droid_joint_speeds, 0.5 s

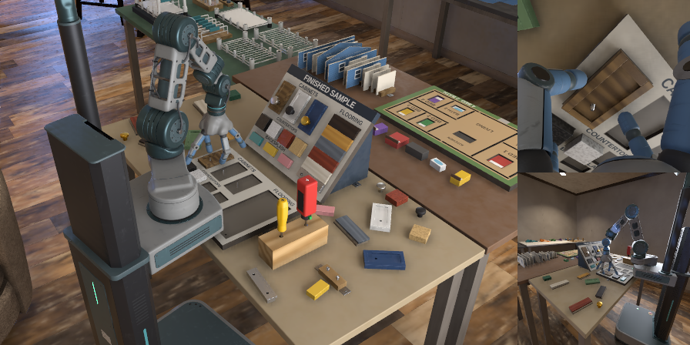R joints -59 46 13 137 -2 34 114, 389 209 43, -7 1 -100, -18 -98 0, 62, tips 0 -40 157, 109 0 149, 0 40 158, -109 0 149. Torso joints 575. Base. Camera -657 -1077 1137, 57 59 -58, 71 -70 -1

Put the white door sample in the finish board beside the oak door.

[0.00, 0.00, -0.17, -0.02, 0.00, 0.19, 0.00, 0.61, 0.000, 0.000, 0.000, 0.025, 0.000, -0.021, 0.000, 0.000, 0.000, -0.025, 0.000, -0.019, 0.000, 0.000, 0.000, 0.000]
